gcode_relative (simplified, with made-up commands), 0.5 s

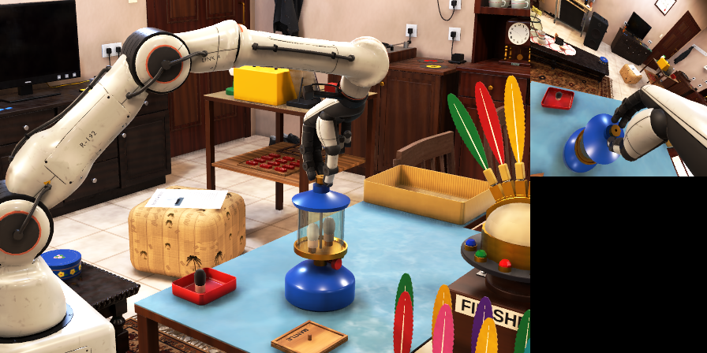R 727 4 1069, 0 0 -100, 25 97 0, 31, tips 21 40 177, 34 93 179, 9 92 178, -14 57 94, -30 55 84. Camera -313 -1223 1549, 56 78 -29, 81 -59 0

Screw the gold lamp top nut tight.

G91 G1 X0.3 Y0.2 Z0.3 A0.0 B0.0 C-0.6 S19.1
M100 (thumb) -0.4 4.0 0.0
M100 (index) 0.5 -9.7 -0.9
M100 (middle) 0.0 -5.8 0.1
